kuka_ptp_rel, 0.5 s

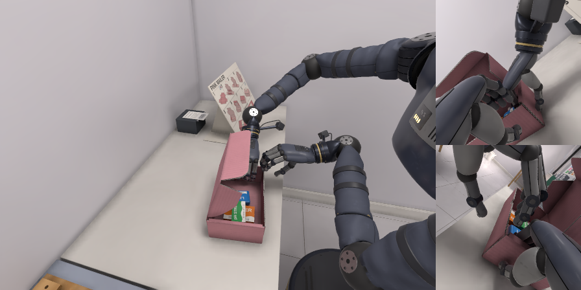R joints 71 45 -101 90 132 -41 -82, 473 -95 26, -1 23 -97, -10 97 23, 4, tips 15 34 122, 20 53 124, 4 53 125, -12 56 121, -28 82 109. L joints 24 -2 -83 105 -50 -104 71, 410 -88 84, 56 14 -82, -82 -7 -57, 41, tips 15 -19 124, 21 -75 125, 4 -75 125, -12 -76 122, -28 -78 109. Torso joints 684. Base. Camera 413 461 543, 25 -79 -56, -96 -28 -4

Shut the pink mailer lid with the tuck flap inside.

R: GRIP(0.5)
R: SET_ring({ring_x -1.1, ring_y 0.5, ring_z 0.2})
R: SET_little({little_x -0.1, little_y -1.5, little_z 0.0})
L: PTP_REL {A1 -0.14, A2 -0.49, A3 -0.85, A4 -3.19, A5 -1.43, A6 1.50, A7 2.32}
L: GRIP(40.3)
